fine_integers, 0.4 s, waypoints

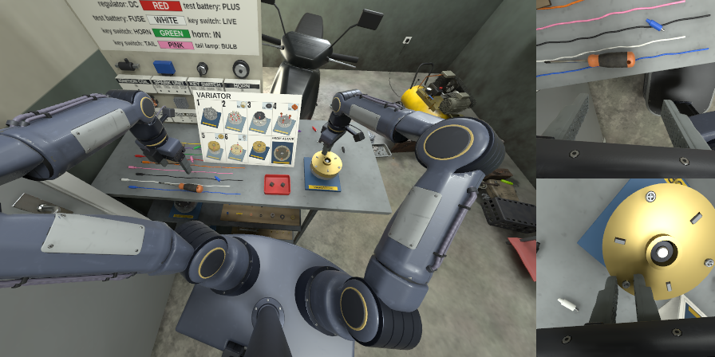R 570 -71 107, 0 0 -100, -88 48 0, 17. L 273 403 202, 0 0 -100, -3 -100 0, 80. Base. Head 17 59. Camera 38 21 677, 50 15 -85, 29 -96 0
56992,-7100,10700,15993,-27017,-12,1722,27294,40340,20190,-31396,475,-1,8015,0,0,0,2929,10223

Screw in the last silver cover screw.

56852,-7125,12329,17172,-26361,29,1721,27284,40297,20208,-31398,519,-5,8014,32,-37,-9,2924,10221
